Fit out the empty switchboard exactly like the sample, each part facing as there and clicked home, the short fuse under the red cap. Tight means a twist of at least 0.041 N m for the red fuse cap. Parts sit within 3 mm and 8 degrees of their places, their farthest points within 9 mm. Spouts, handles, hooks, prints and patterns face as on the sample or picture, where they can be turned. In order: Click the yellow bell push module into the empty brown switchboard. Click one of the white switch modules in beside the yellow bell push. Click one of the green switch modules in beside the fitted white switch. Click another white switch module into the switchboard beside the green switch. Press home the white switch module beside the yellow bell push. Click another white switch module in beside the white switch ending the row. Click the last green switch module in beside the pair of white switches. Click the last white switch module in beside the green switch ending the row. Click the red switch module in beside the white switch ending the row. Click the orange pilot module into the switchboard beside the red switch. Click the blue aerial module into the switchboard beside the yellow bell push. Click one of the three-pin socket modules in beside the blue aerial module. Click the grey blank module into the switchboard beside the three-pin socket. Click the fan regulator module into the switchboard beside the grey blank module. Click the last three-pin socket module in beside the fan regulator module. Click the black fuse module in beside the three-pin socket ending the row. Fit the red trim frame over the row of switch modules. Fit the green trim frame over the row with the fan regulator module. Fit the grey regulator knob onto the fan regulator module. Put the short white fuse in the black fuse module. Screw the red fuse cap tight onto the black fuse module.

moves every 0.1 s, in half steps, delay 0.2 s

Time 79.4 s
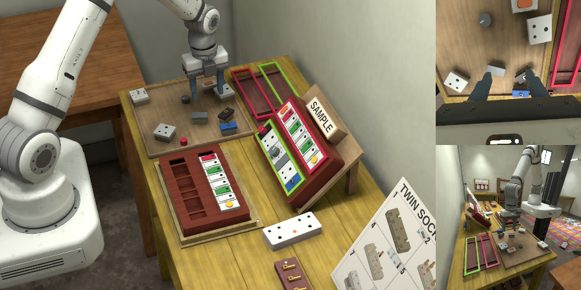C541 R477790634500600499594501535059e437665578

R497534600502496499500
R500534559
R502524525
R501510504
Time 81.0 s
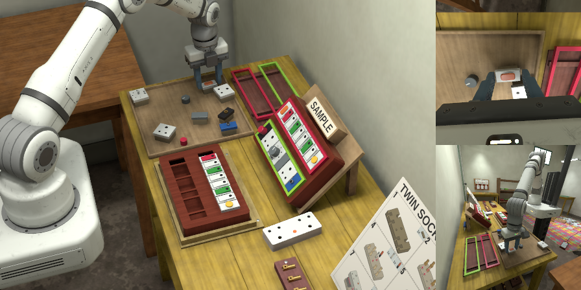C541 R477803660500600500593500538044e438688595

R500500500500500500490
R500498500500500500490
R500486500
R499470498
R499440498
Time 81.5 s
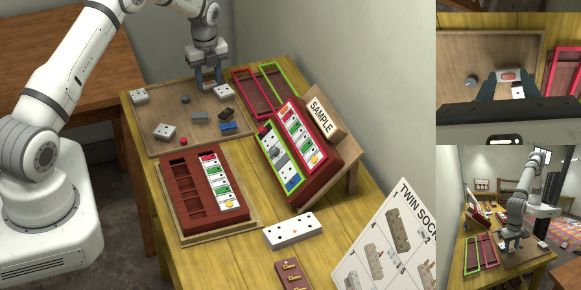C541 R477803660500600500593500538042e438688595

R499418496
R499418479
R500440454
R501470420500502500500
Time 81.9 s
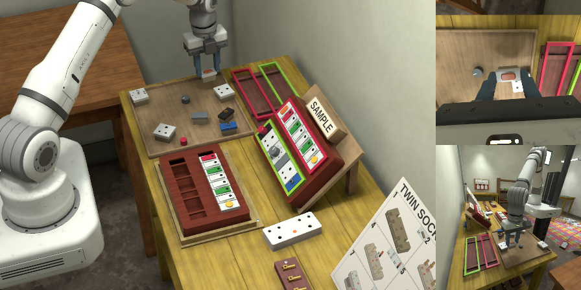C541 R476790659500600500593500538042e436682592

R502490392500504500500
R501500374498506501500
R501500369
R499500370498504501500
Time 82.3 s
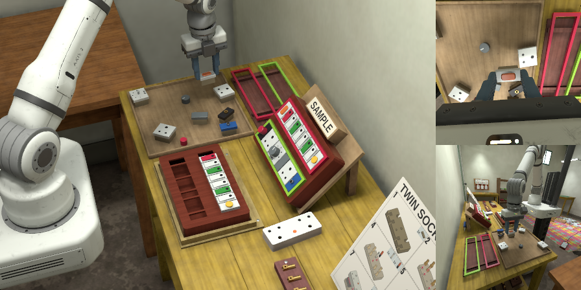C541 R477785642500600500593500536042e435669583

R499500370500504500500
R499500370500504500500
R501500369498504501500
R501500369498504501500
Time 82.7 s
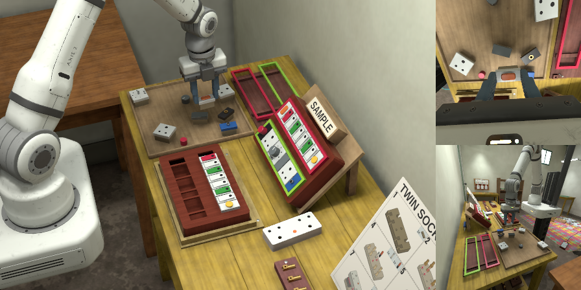C541 R476785616500600501594500533042e435658570

R501502374498504501500
R500510391500504500500
R501520413
R500522449
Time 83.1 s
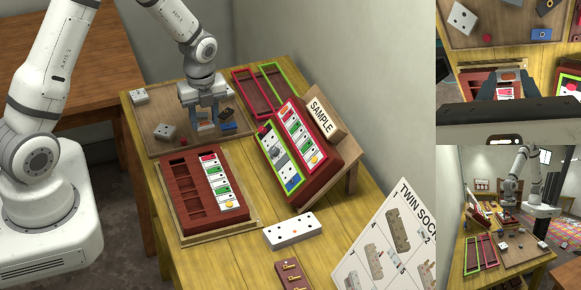C541 R476785590499600500595500531042e435650556

R501516479
hold
R500504500
hold
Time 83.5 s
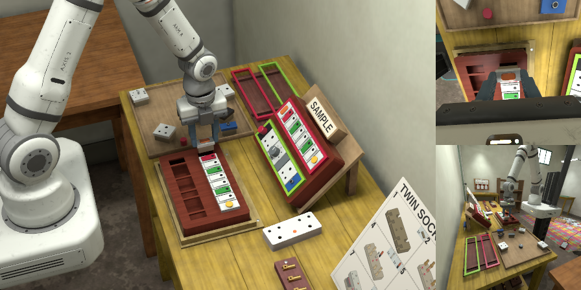C541 R476789581499600500595500530042e438649552

hold
hold
R500508500500502500500
R501516502
R501520502
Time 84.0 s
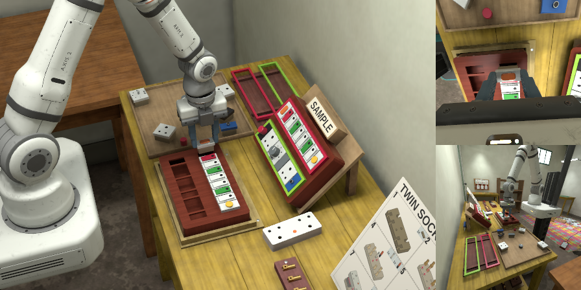C541 R476789581500600500595500530042e438650552

R501516502
R499518498
R499522498
R500532500
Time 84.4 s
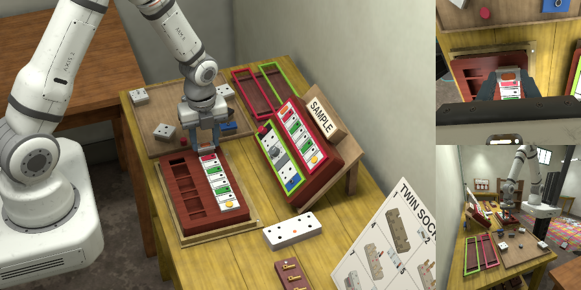C541 R476792582499600500596500529042e440652554

R501532502
R500524500
hold
hold
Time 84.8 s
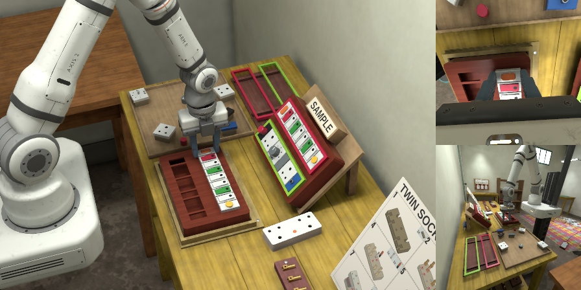C541 R476797581500600500596500529043e443655556

R500524500
R500534500
R500536500
R500532500498500501500
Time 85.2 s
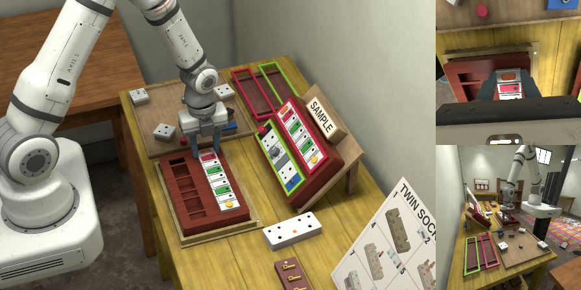C541 R476797581500600500596500529042e443655556

R500514500
R500500500498500501510
R500496500498500501508
hold
